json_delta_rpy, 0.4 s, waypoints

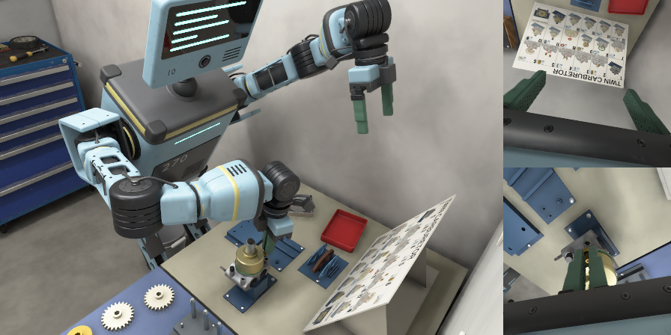R 505 -71 135, -4 -7 -100, 92 -39 -1, 7. L 622 125 472, 32 0 -95, 0 100 0, 110. Base. Camera 894 -598 833, -54 62 -57, 74 67 3

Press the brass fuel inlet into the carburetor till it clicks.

{"right": {"position": {"x": -0.3, "y": 0.9, "z": -7.1}, "rotation": {"roll": 0.0, "pitch": -0.2, "yaw": 0.2}, "grip": 0.00}, "left": {"position": {"x": 0.0, "y": -0.2, "z": 0.3}}, "base": {"forward": 0.0, "left": -0.1, "turn_left": 0.0}}
